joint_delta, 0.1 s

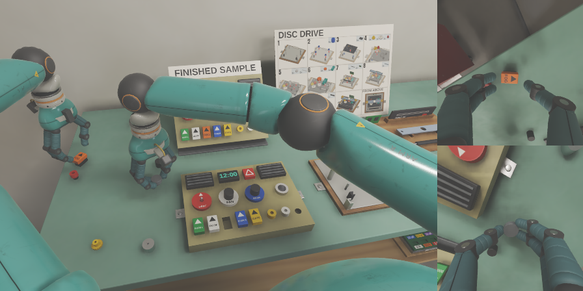R joints 133 1 -79 42 99 -90 -50, 499 215 845, 1 1 -100, -50 87 1, 17, tips 0 -18 146, 12 17 146, -12 16 147. L joints 127 74 -105 59 -67 82 -25, 633 425 855, 1 0 -100, 84 -55 0, 46, tips 0 32 146, 12 -31 147, -12 -31 146. Torso joints 336. Base. Camera 69 153 1319, 73 -16 -67, -20 -98 1

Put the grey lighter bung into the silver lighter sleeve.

R523582508619528480547485t500510497i500495498m500492497 L500500500500500500500501t500500500i500500500m500499500 B500500500
